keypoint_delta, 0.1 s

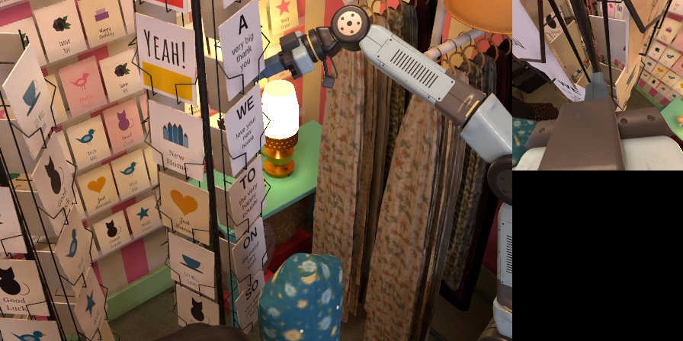R -17 821 1234, -90 42 -8, -9 0 100, 0. Camera 2389, -1 66 75, 100 2 0

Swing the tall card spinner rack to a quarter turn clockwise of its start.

R501499438495500533502500533
